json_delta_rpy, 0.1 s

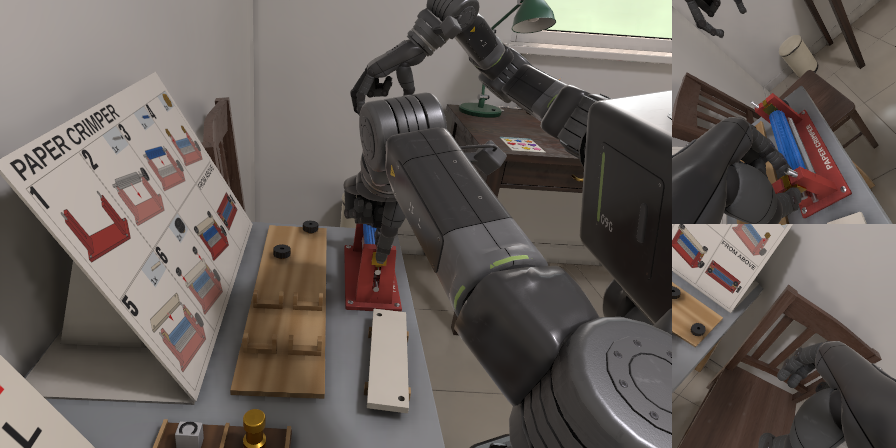R 431 -332 188, 0 0 -100, 100 1 0, 58, tips 15 10 124, 23 83 125, 7 83 125, -10 40 66, -22 39 59. L 449 25 96, 2 -3 -100, -4 100 -3, 6, tips 15 -31 124, 16 -60 126, 7 -45 62, -10 -42 56, -22 -42 51. Base. Camera 522 616 423, -2 -89 -45, -100 -1 7

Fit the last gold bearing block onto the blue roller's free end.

{"left": {"grip": 0.00, "thumb": {"thumb_x": -0.3, "thumb_y": 7.8, "thumb_z": 3.2}, "index": {"index_x": -1.3, "index_y": -8.5, "index_z": 3.9}}}
